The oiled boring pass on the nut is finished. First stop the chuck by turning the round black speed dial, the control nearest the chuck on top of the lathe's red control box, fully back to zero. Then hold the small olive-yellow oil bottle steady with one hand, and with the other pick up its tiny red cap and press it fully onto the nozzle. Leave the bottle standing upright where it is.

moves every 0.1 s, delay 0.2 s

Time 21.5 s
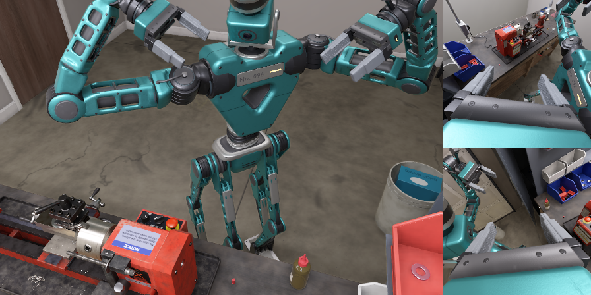C542 R484588432581548466450525417094e401621430 L563596423424555465462506592094e636627467

hold
R500500499
R500501495500501501500
R499503488501502502500
R498505481501504503500
R498507474501506505500
R496511468502507507500
R494515463503507509500
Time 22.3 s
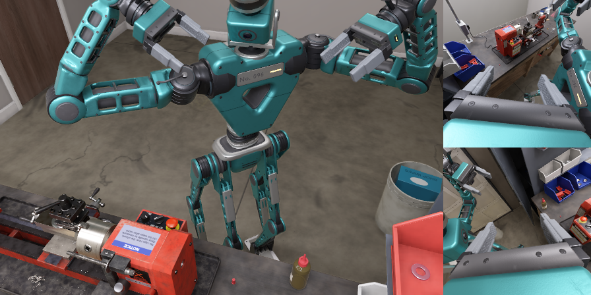C542 R484589427578551464447525419094e401621429 L563596423424555465462506592094e636627467

R492519458503508510500e500500498
R490524457503509512500
R487529457504509514500
R485533457505509516500e500499498
R482536459505509517500e500498500
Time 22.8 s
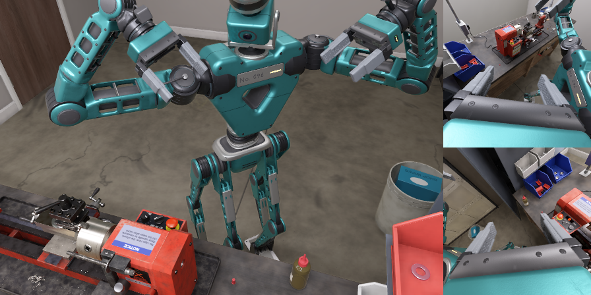C542 R480599406562565457432518429094e402621428 L563596423424555465462506592094e636627467

R479538463505508518500e500500498
R477539468505507518500e501501497
R476539473506506518500
R476537478506505517500e500500498
R477533483506505516500e500500498
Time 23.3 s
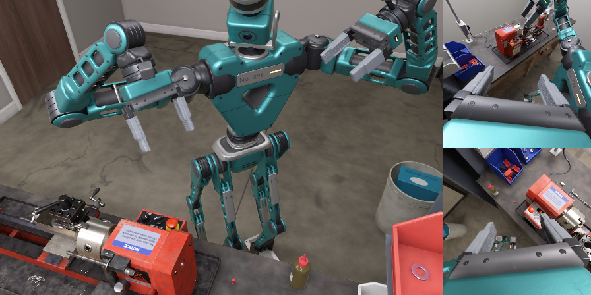C542 R470619385531585458419500441094e403622426 L563596423424555465462506592094e636627467

R479529487505504515500e501501497
R482525491504502513500e501501497
R485520494504501510500e499501499
R488513496503502507500e500501499
R493507498501501504500e499501499
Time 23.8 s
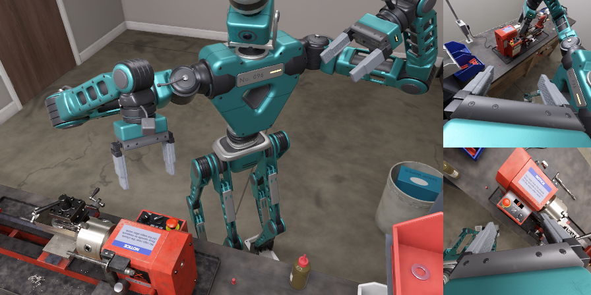C542 R459636376502594467418482446094e403623425 L563596423424555465462506592094e636627467

R498503500e499500499
Re499500499
R500500500500500500500
hold
R500500500501500500460
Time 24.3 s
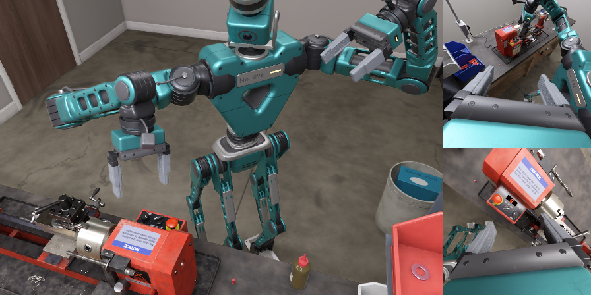C542 R455640375495595469418478447094e403624425 L563595423424555465462506592094e636627467

R501502500502500500460 L500502499
R501506500503500499460 L500506498500499500500
R500511501505500499460 L499509496500498501500
R499513501508500499460 L499510496499498501500
R500516500511500498461 L499513494499498501500
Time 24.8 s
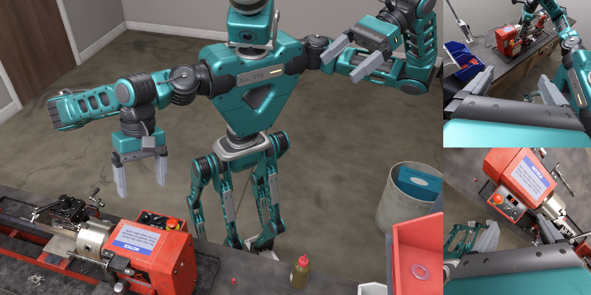C542 R455642375495596472418480446074e403624425 L563597422424555464461506592094e636628467

R499519498512500498500 L499516492500498501500
R498520497513500498500 L498518492500497501500
R498520496513500498500 L498519491499496501500
R498518495509500498500 L498522489499495502500
R499517496 L498524487499495502500
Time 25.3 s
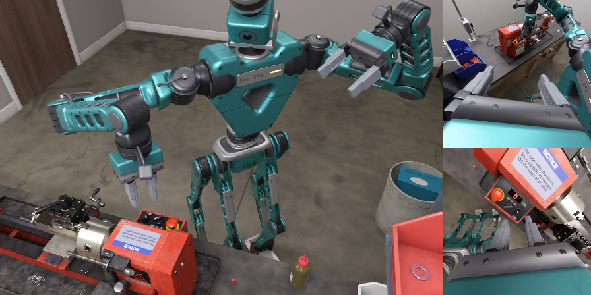C542 R455651374498600492418494443029e404626422 L562604419425553460457506590094e637634469

R499514498 L498526487498495502500
R499513499 L498526487498494502500
R500510499 L498526486499494503500
R500508499500500500485 L498525485499494503500
L498526484499494502500
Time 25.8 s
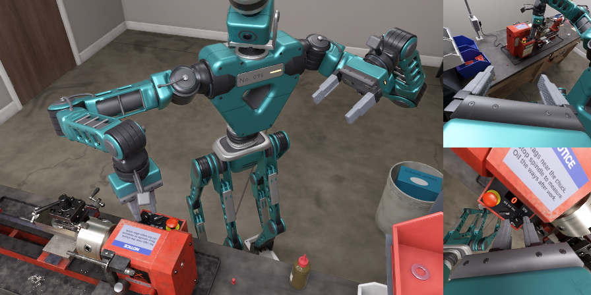C542 R454660373500600500418500443026e404626423 L561618412427549451448507585094e638644473

R500502500 L497526485499494502500
L497525485498493503500
L498524485498493503500
R501501500500496500500 L498525484499494502500
R501501500500490500500 L498525484499494502500
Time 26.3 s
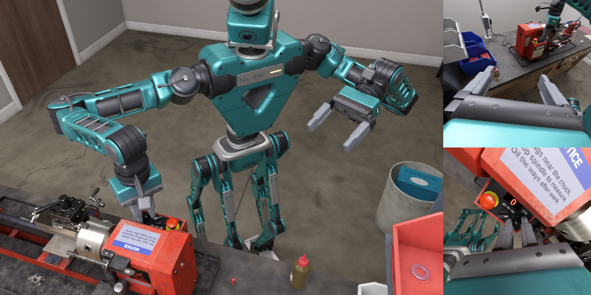C542 R454662372500600500418500443020e404626423 L559632403431544442438506578094e636654477

R500501500500483500500 L498526484498493503500
R500501500500477500500 L498526484498493503494
R500501500500472500500 L497525484499494503500
R500501500500469500500 L497525484499494502490
R500501500500467500500 L498525484498493502500
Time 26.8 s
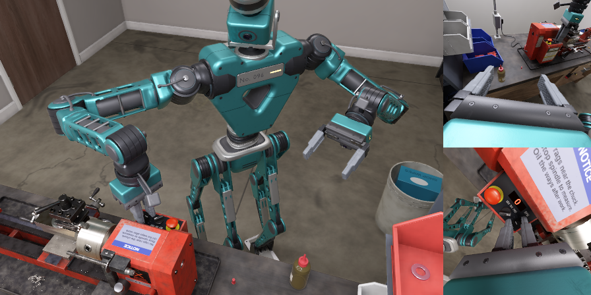C542 R454662372500600500433500425020e404626423 L558646394437538433428504570094e633664480

R500501500500466500500 L497525484499493503496
R500501500500467500500 L497524484499494503500
R500501500500468500500 L497525484499495502496
R500501499500470500500 L497525484499495502500
R500501499500473500500 L497525484498494502497
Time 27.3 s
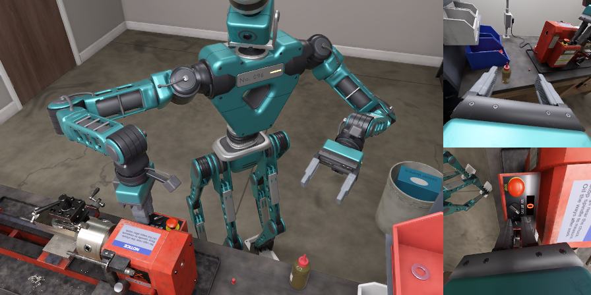C542 R454662373500600500489500401020e404626423 L556660386444534425420502560080e626673480

R500501499500478500500 L497525484499494502500
R500501499500484500510 L497524485499495502497
R500501499500490500508 L497522486499497501500
L496520488500498501500
L497518489
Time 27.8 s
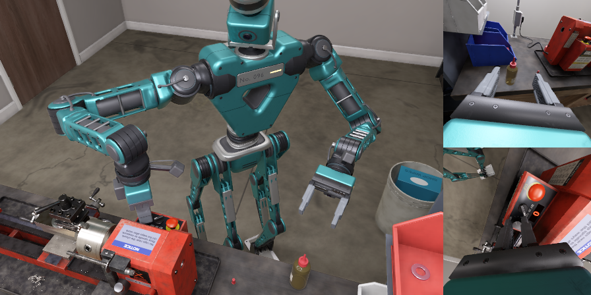C542 R454662373500600500533500406020e404626423 L555674377450530419415500552070e618682481

R500499500 L496517490
R500494500 L497516491
R500488500 L497515492500500500497
R501484500496500500500 L497514493
R501484499491500501500 L497512494
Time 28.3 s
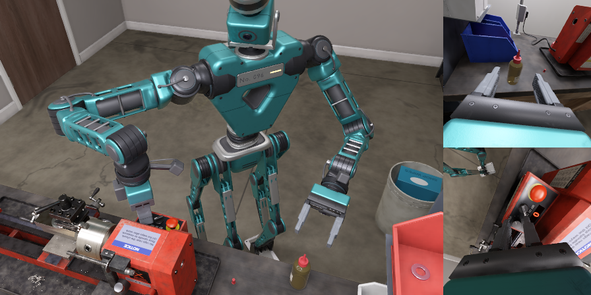C542 R454661372500600500536500407028e404626423 L553684371451529418414500551070e613685479

R501483499488500503500 L497510495
R502484499488500503500 L498508496
R502486499488500502500 L499507497
R502488500489500502500 L499505497
R502490500491500502500 L499503499
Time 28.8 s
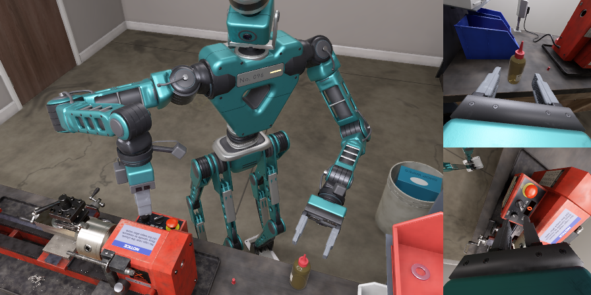C542 R455652372497599484537487408028e403625424 L551690367451529418414499551067e610686478

R503492500494500501500
R502495501497500500500
R501498501499500500500 L500500500
hold
hold
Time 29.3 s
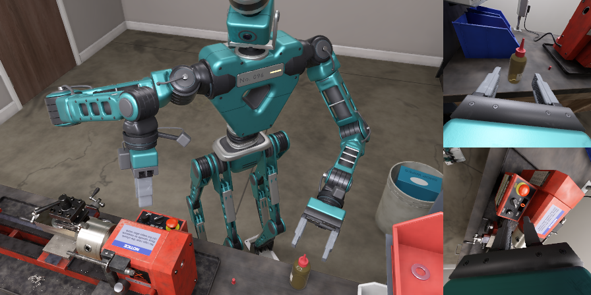C542 R456647372494595470537474411028e402622427 L551691367451529418414500551067e610686477

R504499499500502499500
R510499499500504498500
R516498498500507497500
R520498498500510496500e517520471
R524498497501512495500e518514472
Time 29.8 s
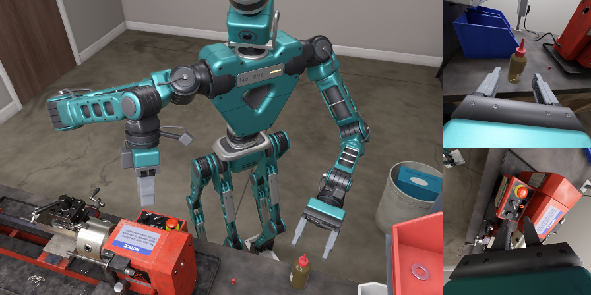C542 R458647372495595470534473410028e404625424 L551691367451529418414500551067e610686477

R526498497500513494500e518504476
R528500497500515493500e519500478
R528501497500516493500e519502479
R528503496501516493500e518502481
R527505495501516493500e516501484
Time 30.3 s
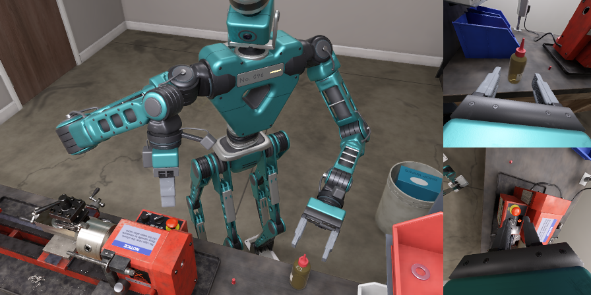C542 R471646370497596471509471405028e414631410 L551691367451529418414500551067e610686477

R526507495500516493500e513497488
R524509495500516493500e512496490
R523511495500516492500e510499492
R522512495500516492500e509499493
R520514495500516493500e508498494
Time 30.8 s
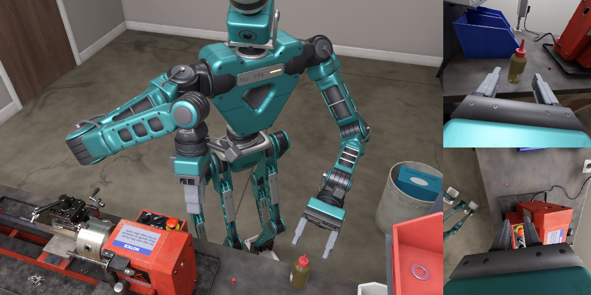C542 R486649368501596472476473407028e423630401 L551691367451529418414500551067e610686477

R519516495500516493500e506503495
R517519494500516493500e508506495
R515520493500516493500
R513521494500516493500
R511523495500516493500
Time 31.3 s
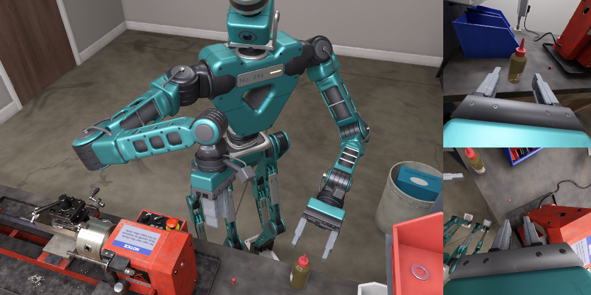C542 R497657365505596471445479419028e427632398 L551691367451529418414500551067e610686477

R510524494500515492500
R509525494501515492500
R507526494501516493500
R506527493500516493500
R505528493500515494500
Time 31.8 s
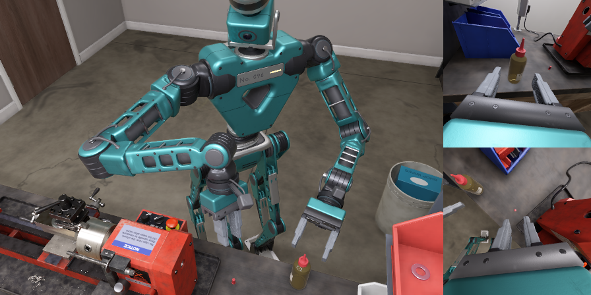C542 R503670361510595470421489439028e429637397 L551691367451529418414500551067e610686477

R503527494500513494500
R502527495500510495500
R501526495500507497500
R501524495500504499500
R500521495
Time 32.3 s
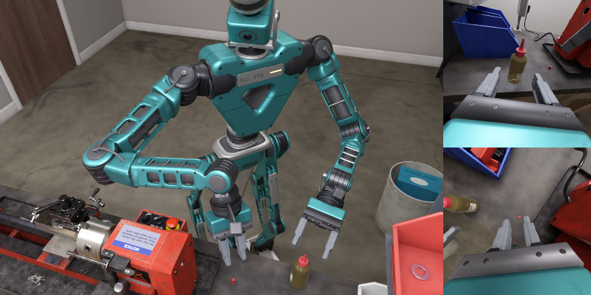C542 R505686358512594468407499462028e429643398 L551691367451529418414500551067e610686477

R499517497
R499513498
R500506499
hold
hold
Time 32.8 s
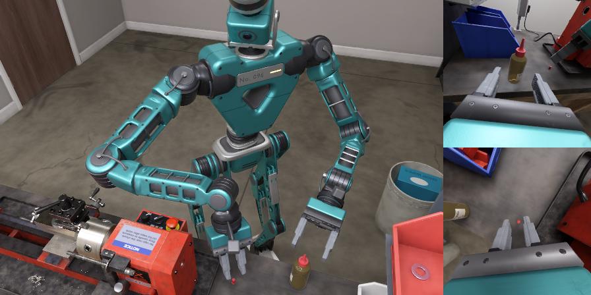C542 R505696356512594467406500465028e430647399 L551691367451529418414500551067e610686477

R499504499 L497502494
R499509499500500500494 L493505488
R499514499 L490507483
R500515499500500499491 L489507480499499500496
R500513499 L488507480
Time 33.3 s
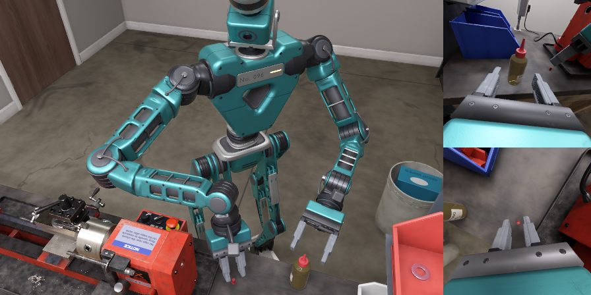C542 R505699356512594467406500465028e429648399 L549693364451529418414499551067e608686475

R500511500 L488507481500500500489
R500509500 L490506483
R500506500 L493506486500500500496
R500503500 L494504489
R500501500500500500497 L496503493
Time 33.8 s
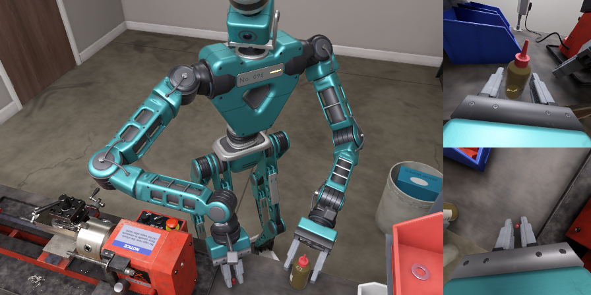C542 R505705355513594467406500465019e429650400 L543696354452529417414500550056e600684466

R500500500500500500497 L498501496
hold
hold
R500500500500500500484 L500500500500500500484
hold
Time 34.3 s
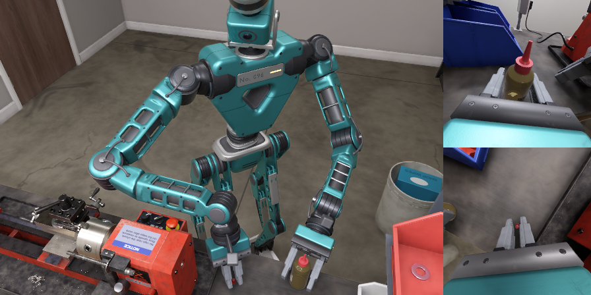C542 R505706355513594467406500465016e429650400 L541698350452529417414500550052e598683463

hold
hold
hold
hold
hold
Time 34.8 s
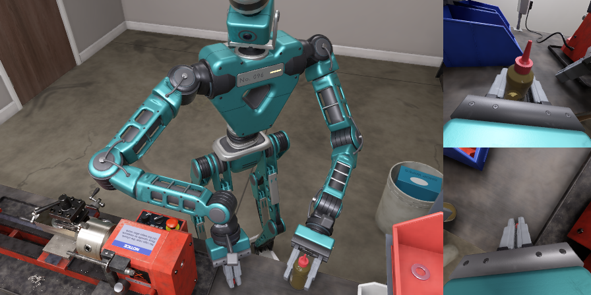C542 R505706355513594467406500465008e429650400 L541698350452529417414500550040e598682463

L500500500500500500495
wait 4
R500493500
R501486500
R503478500500499500500
R506472501500497501500
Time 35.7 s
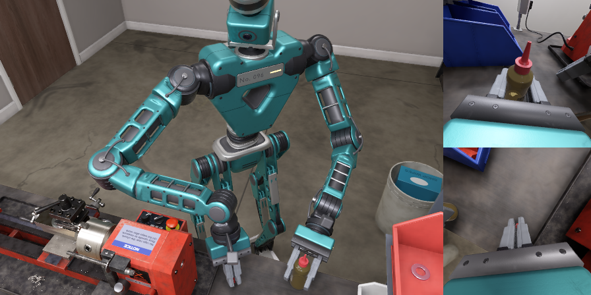C542 R505704355513594467406500465008e429650400 L541698350452529417414500550039e598683463

R511464501500493501500
R518459502500489500500
R526459503500485500500
R533461503500483500500
R538468503500483500500
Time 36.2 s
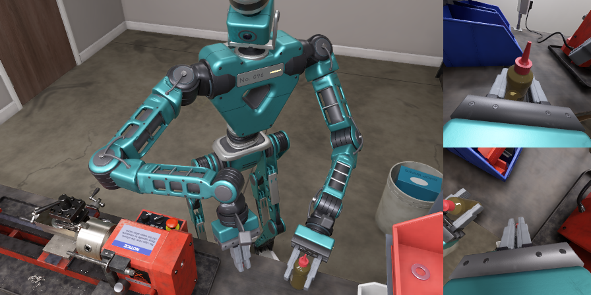C542 R511686356516594469412500453008e432645397 L541698350452529417414500550039e598683463

R539475504500484500500
R537484504500487500500
R534491503500490499500
R529496503500493499500
R524499502500496500500
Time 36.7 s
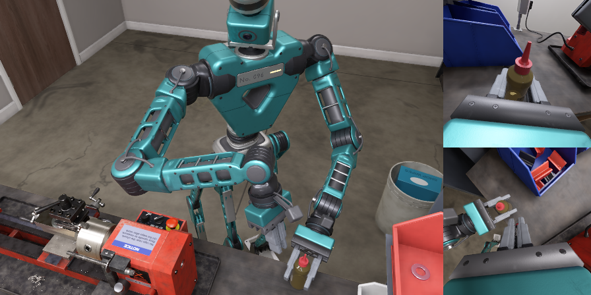C542 R532672358524594475429500430008e448642389 L541698350452529417414500550039e598683463

R518502502499498500500
R512503501
R506502500
hold
hold
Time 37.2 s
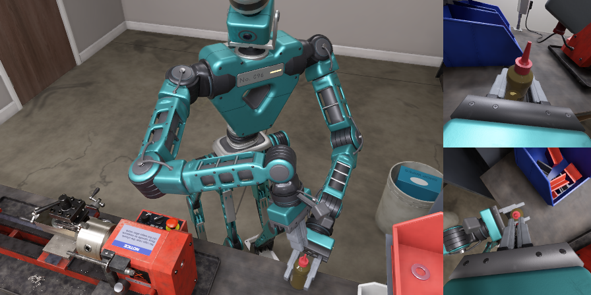C542 R542672359526594476433499426008e459642386 L541698350452529417414500550039e598683463

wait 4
R500500500
R503500498
R506500495
R508502494
R508503494
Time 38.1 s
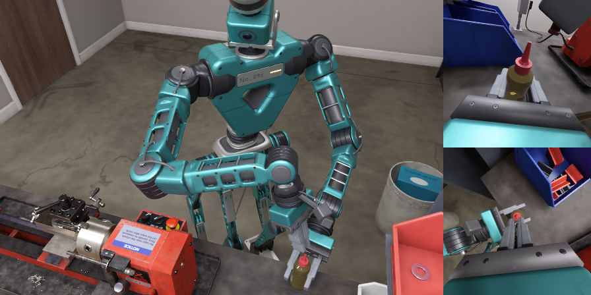C542 R543672358526594476433500426008e460642386 L541698350452529417414500550039e598683463

R506504496
R503505497
R501506499
R500506500
R500506500
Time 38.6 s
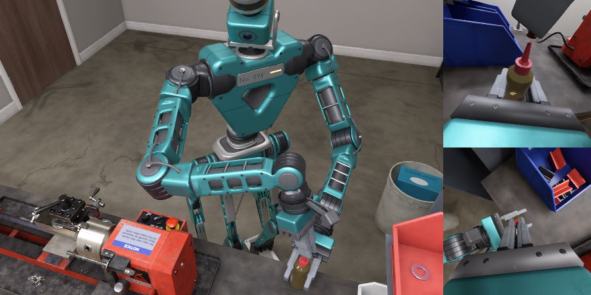C542 R546674356526594476433500426008e463642386 L541698350452529417414500550039e598683463

R500506500
R500506500
R500506500
R500507500
R500510500
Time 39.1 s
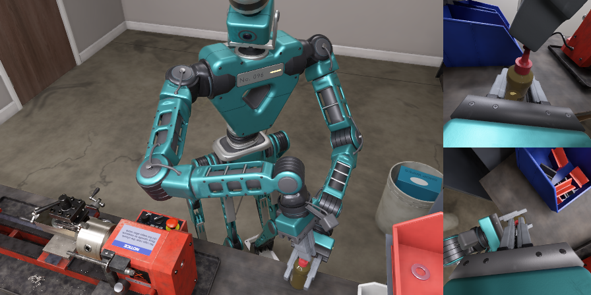C542 R546677356526593476433500426008e463644386 L541698350452529417414500550039e598682463

hold
hold
hold
hold
hold
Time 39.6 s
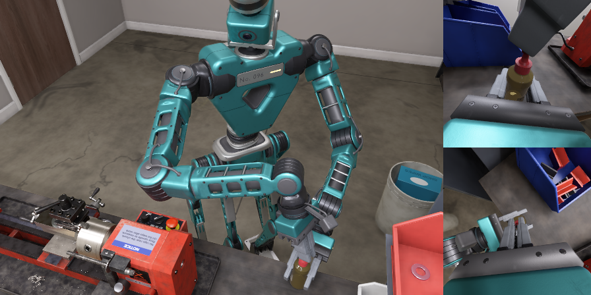C542 R546678356526593475433500426008e462645386 L541698350452529417414500550039e598683463

R500501500 L500500500
R500498500
R500497500
R500497500
hold
hold
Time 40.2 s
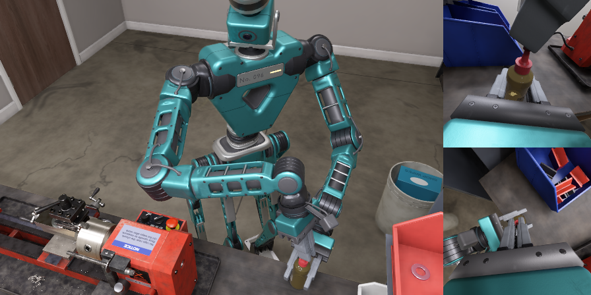C542 R546677356526594476433500426008e463644386 L541698350452529417414500550039e598683463

hold
R500499500500500500514 L500500500500500500517
hold
hold
hold
L500500500
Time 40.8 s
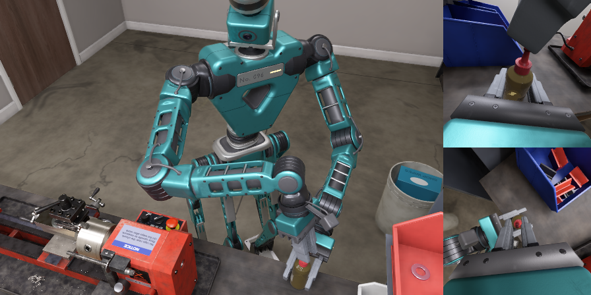C542 R546676356526594476433500426022e463644386 L541698350452529417414500550048e598683463

hold
R500499500500500500503 L501499501500500500505
R500493500 L503498505e506500503
R499484501500500500508 L506497510500500500510
R497477503 L509495515
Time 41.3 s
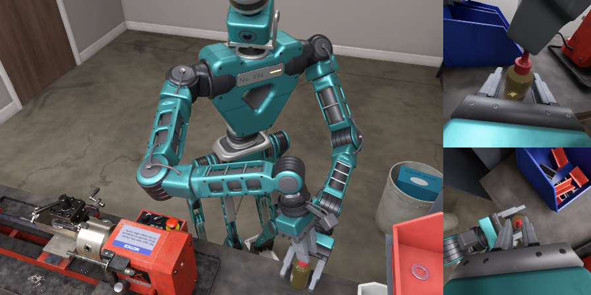C542 R546676356526594476433500426025e463644386 L541697351452529417414500550061e598683463

R495472505500500500505 L511493519500500500503
R492471507 L513490523
R490472509500500500504 L515489526
R489476510 L514489525
R489481509500500500503 L513489522
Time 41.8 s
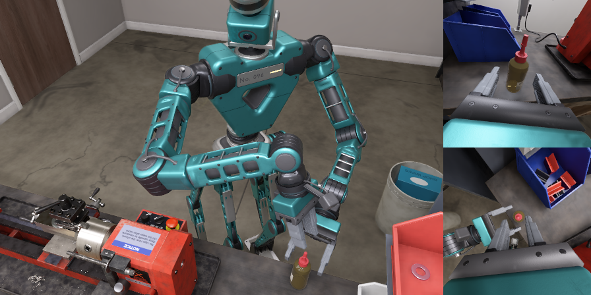C542 R543662358526594476433500426039e462638385 L547693361452529417414500550072e605685471

R491487508 L511489519
R493491506 L509491516
R496496504 L507492512
L505495508
L502497504
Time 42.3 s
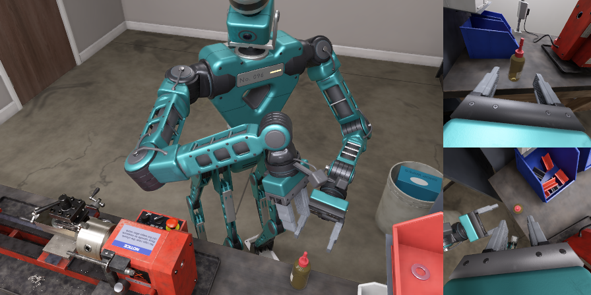C542 R538654363526593476433500426042e458634385 L554688372452529417414500550072e612686481

hold
hold
hold
hold
hold
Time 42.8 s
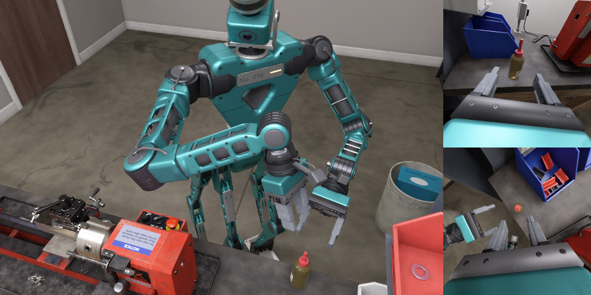C542 R538654363526593476433500426042e458634385 L554687373452529417414500550072e614686483

hold
hold
hold
hold
hold
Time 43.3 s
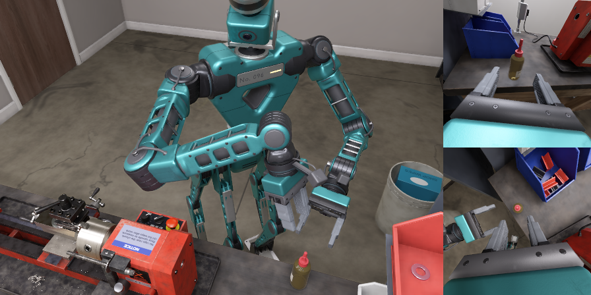C542 R538654363526593476433500426042e458634385 L554687373452529417414500550072e614686483

done
